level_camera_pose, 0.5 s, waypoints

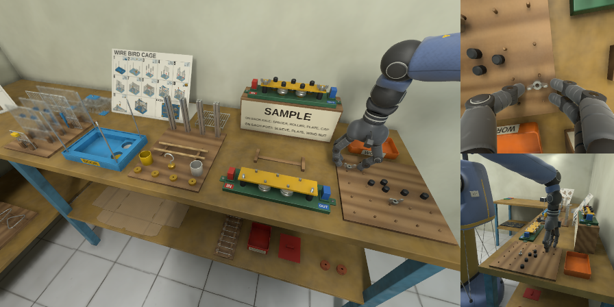R 428 522 533, 0 100 0, -88 0 47, 47, tips 0 -35 177, 15 34 178, -15 34 178. Camera 545, 0 67 74, 100 1 0
R607631383500600500412500547047t500500500i500500500m500500500

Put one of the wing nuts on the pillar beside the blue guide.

R607631383500600500412500547038t500505500i500494500m500496501
